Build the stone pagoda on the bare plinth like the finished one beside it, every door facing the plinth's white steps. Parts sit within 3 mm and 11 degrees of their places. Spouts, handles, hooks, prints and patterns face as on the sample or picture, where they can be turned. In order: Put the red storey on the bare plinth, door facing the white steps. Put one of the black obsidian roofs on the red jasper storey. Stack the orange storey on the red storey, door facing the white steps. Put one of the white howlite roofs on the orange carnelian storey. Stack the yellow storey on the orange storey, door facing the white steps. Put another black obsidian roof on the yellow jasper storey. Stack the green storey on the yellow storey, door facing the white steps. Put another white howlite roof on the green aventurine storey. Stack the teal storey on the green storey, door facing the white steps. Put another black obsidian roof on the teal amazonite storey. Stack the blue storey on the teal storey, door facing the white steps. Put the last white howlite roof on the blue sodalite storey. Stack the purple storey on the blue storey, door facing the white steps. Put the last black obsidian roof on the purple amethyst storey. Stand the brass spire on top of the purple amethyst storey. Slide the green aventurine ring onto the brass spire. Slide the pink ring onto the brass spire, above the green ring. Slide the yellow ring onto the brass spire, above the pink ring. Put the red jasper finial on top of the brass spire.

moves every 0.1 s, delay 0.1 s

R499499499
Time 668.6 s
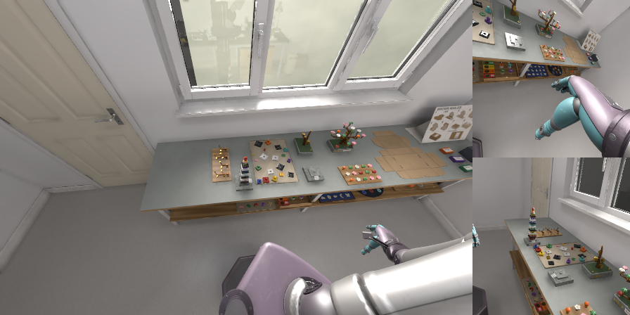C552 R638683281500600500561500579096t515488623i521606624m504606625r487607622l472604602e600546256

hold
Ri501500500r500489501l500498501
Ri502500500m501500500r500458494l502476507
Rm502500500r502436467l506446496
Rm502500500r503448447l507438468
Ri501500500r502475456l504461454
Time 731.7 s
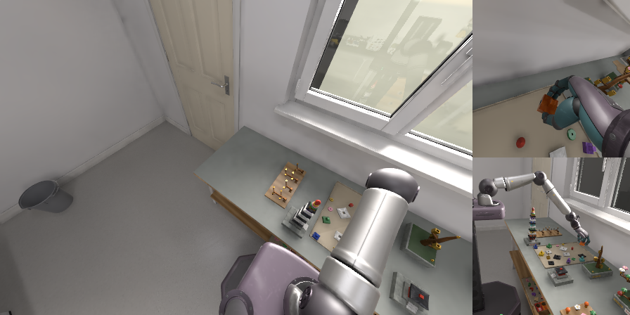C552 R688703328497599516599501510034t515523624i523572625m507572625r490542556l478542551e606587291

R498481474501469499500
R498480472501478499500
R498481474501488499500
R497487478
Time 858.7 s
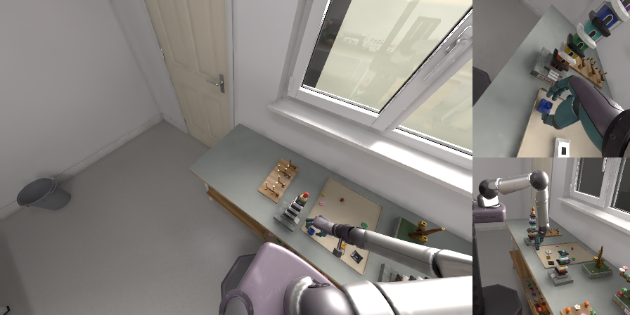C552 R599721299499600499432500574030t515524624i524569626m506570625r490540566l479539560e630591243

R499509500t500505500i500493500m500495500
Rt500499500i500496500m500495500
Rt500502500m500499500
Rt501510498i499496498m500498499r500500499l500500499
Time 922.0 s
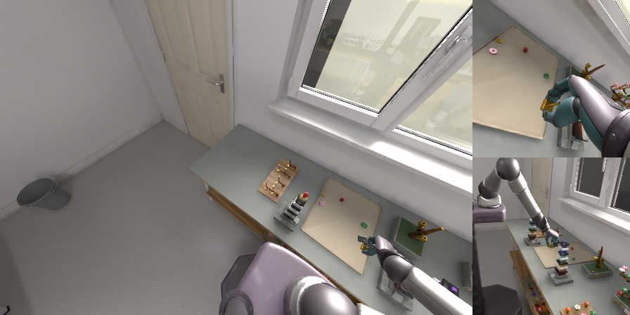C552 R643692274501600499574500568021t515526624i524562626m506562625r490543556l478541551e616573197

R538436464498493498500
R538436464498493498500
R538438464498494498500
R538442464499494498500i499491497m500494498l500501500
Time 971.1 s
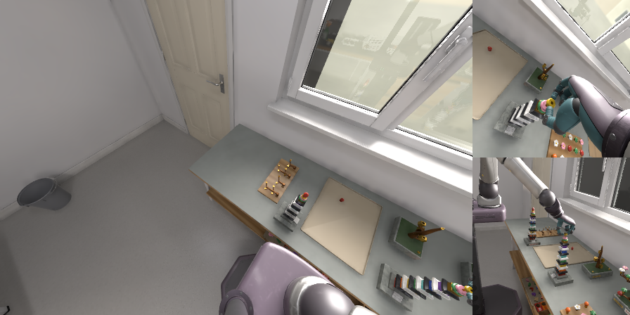C552 R678656241505600503566494574008t519531606i518562608m506545563r490543556l478542551e595550195

hold
R499503500
R499507501
R499509501
R499508501
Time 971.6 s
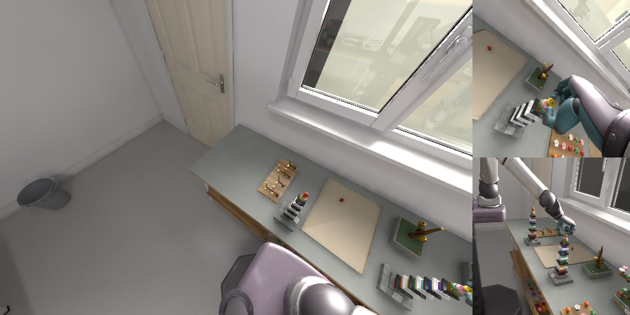C552 R678658241505600503567494574008t519531606i518562608m506545563r490543556l478542551e596551195

R499505500
hold
hold
R499500500t499502500
hold
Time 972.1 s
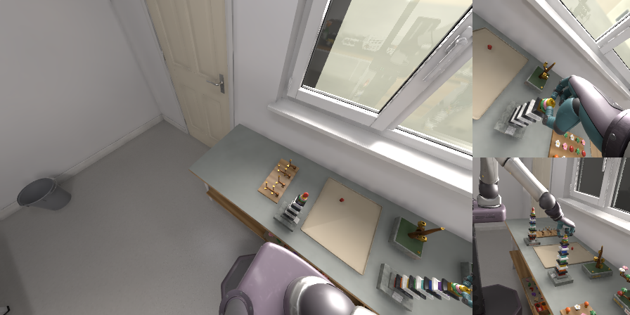C552 R678659241505600503567494574008t519531606i518562608m506545563r490543556l478542551e597551194

hold
Rt500501500i500497499
Rt501500500i500500501
Rt500498500i500502500
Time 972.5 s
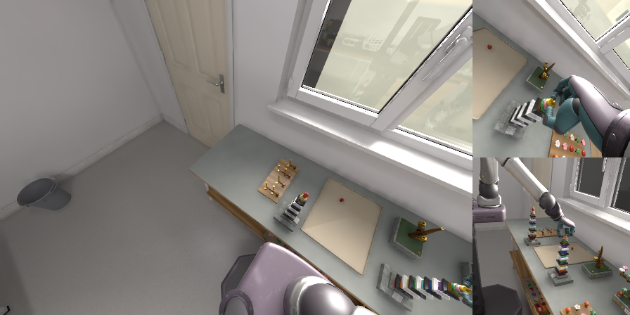C552 R678659241505600503567494574008t518530607i518562608m506545563r490543556l478542551e597551194

Rt500495500i500504500
Rt499493501i499506499m500499503r500499502l500499501
Rt499494501m500500506r500498506l501498505
Rt498495501m500498507r500499504l500499503
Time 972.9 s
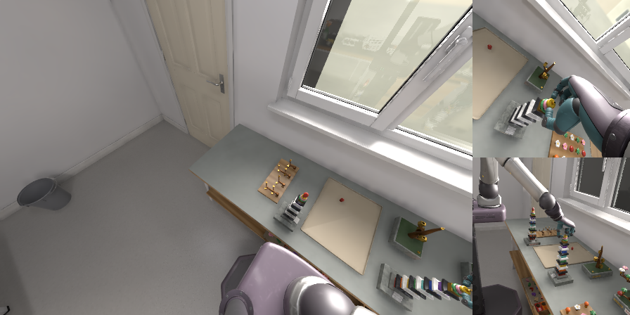C552 R678660241505600503567494574015t518526606i518568608m506544565r490542557l478542552e597551194

Rt499497500m500500506r500499503l501498505
Rt499498500m500500505r500499505l500499504
Rt499500500
Rt500502500m500500502r500500504
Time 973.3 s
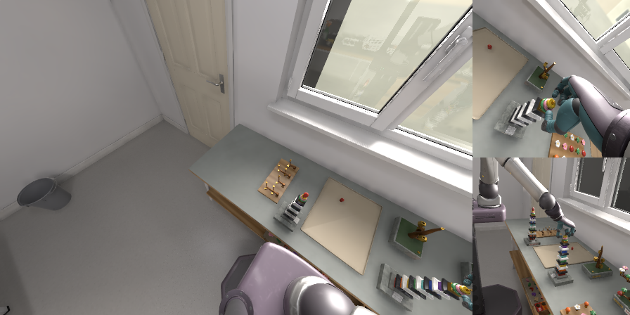C552 R678660241505600503567495574019t517522607i517569608m506544572r490540562l478539557e597552194

Rm500500501l501500501
R499495500t501502500l501500501
R499489500r500500501
R499479500
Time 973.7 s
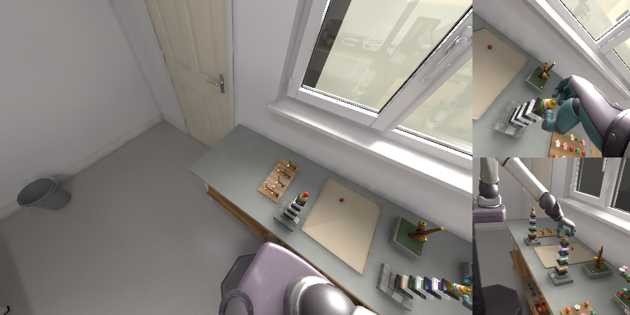C552 R678659241505600503567494574017t517524607i517569608m506544574r490540566l479539559e596551195

R499469501
R498466504i500499500
R497470510
R494483522
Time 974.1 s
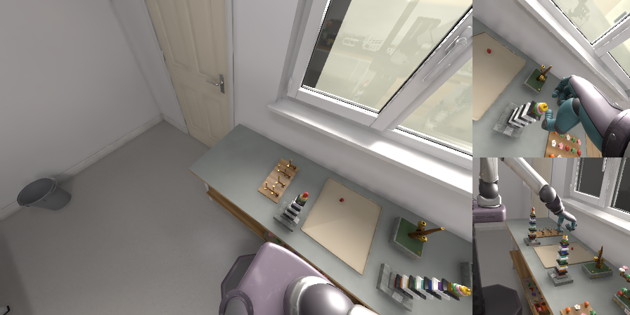C552 R678649242506600503567494574016t517525607i517569608m506544574r490540566l479539559e592545198

R492500537
R489517552
R487530564500500501500
R485539571499500501500
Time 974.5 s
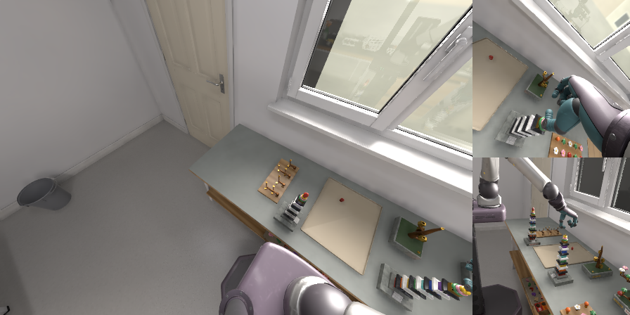C552 R676650253505600503567495574016t517525607i517568608m506544574r490540566l479539559e593544203

R484544574499500501500
R485546574499500501500
R484547574
R484547573499500501500
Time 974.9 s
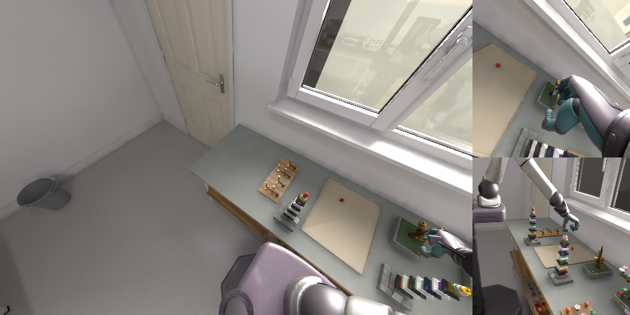C552 R672665276503600502567496574016t517525607i517568608m506544574r490540566l479539559e604549214

R484547573
R485546573499500501500
R484546574
R484546574500500501500
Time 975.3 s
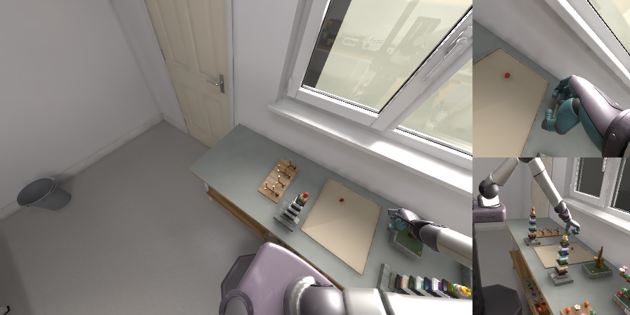C552 R667682303502600501567498575016t517525607i517568608m506544574r490540566l479539559e617560238

R484547573
R485548570500500501500
R486549567
R487549559499500500500
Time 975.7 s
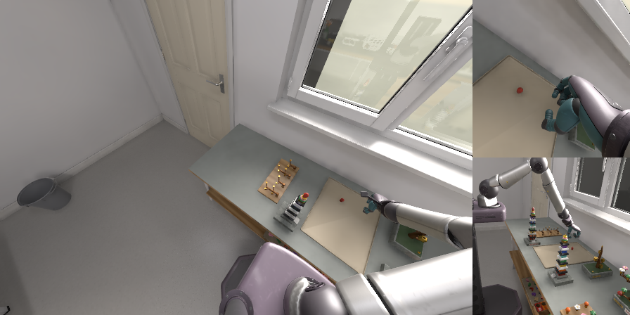C552 R662698326500600500567500575016t517525607i517568608m506544574r490540566l479539559e620573260

R489547550
R491543538
R494538526
R496530516e503533513
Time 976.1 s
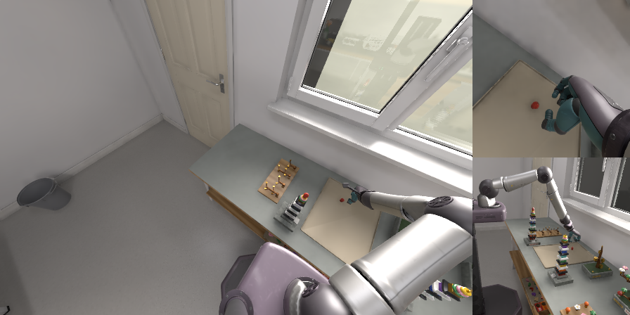C552 R659712340500600499567500575016t517525607i517568608m506544574r490540566l479539559e618587276

R498522508e504524504
R499513503e505517500
R499507500e503510500
Re501504500
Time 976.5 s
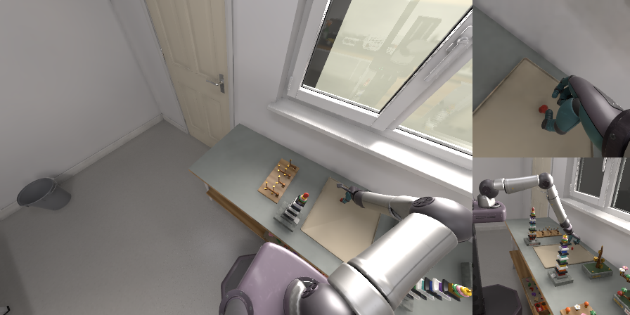C552 R659718342500600500567500575016t517525607i517568608m506544574r490540566l479539559e619592277

hold
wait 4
R500499499
R500499498
hold
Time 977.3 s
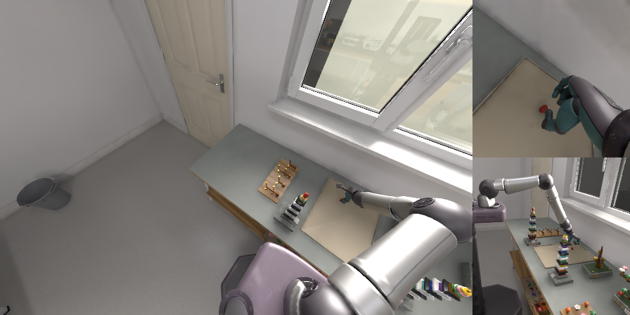C552 R659718342500600500567500575016t517525607i517568608m506544574r490540566l479539559e619593277

R500499498
hold
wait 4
R499505498
R499511497
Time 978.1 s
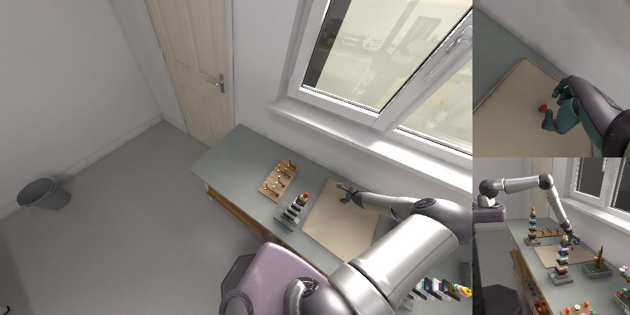C552 R659719342500600500567500575016t517525607i517568608m506544574r490540566l479539559e619593276

R499519496
R499523496
R499521497
R499516498
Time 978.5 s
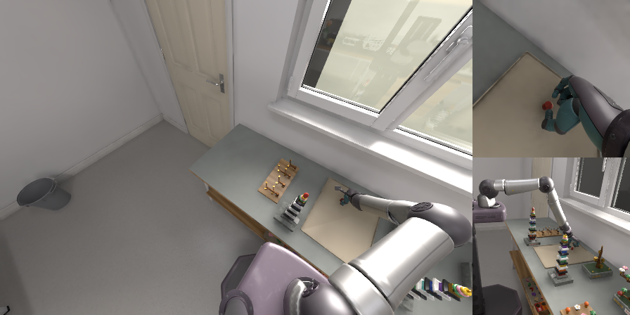C552 R659724341500600500567500575016t517525607i517568608m506544574r490540566l479539559e621597276

hold
hold
hold
Rt500505500i500495500
